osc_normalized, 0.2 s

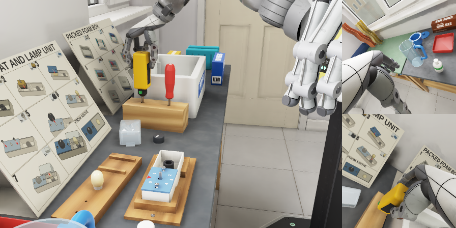R 445 -435 192, 0 0 -100, 62 -78 0, 40, tips 14 21 134, 25 77 136, 7 78 136, -11 43 72. L 618 268 340, 0 0 -100, -100 0 0, 104, tips 9 10 133, 25 -112 135, 6 -113 135, -11 -113 131. Base. Camera 947 449 443, -52 -76 -38, -82 57 0

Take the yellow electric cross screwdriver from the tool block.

[0.000, 0.000, 0.000, 0.000, 0.000, 0.000, 0.53, 0.001, 0.059, -0.011, 0.001, -0.018, -0.004, 0.000, -0.023, -0.011, 0.003, 0.000, -0.012, 0.000, 0.000, 0.000, 0.000, 0.000, 0.000, -1.00, 0.000, 0.000, 0.000, 0.000, 0.000, 0.000, 0.000, 0.000, 0.000, 0.000, 0.000, 0.000, 0.000, 0.000, 0.000]
